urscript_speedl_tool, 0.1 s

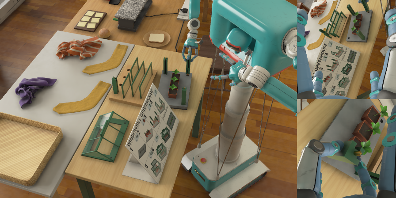R 196 1412 1628, -16 70 -70, -98 -1 21, 17, tips 0 -14 122, 80 0 120, 0 16 123, -75 0 122. L 302 1046 1135, -37 51 78, 86 -13 49, 126, tips 0 73 123, 73 0 123, 0 -73 123, -73 0 123. Base. Camera 1564, -2 73 68, 100 3 0

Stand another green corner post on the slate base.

speedl(in_tool([-0.043, -0.001, 0.041, 0.00, 0.00, 0.00]), a=5) # right
rq_move(250) # right
set_thumb([0.000, 0.000, 0.000]) # right
set_index([0.000, 0.000, 0.000]) # right
set_middle([0.000, 0.000, 0.000]) # right
set_ring([0.000, 0.000, 0.000]) # right
speedl(in_tool([0.000, 0.000, 0.000, 0.00, 0.00, 0.00]), a=5) # left
rq_move(0) # left
set_thumb([0.000, 0.000, 0.000]) # left
set_index([0.000, 0.000, 0.000]) # left
set_middle([0.000, 0.000, 0.000]) # left
set_ring([0.000, 0.000, 0.000]) # left
set_base([0.000, 0.000, 0.00])
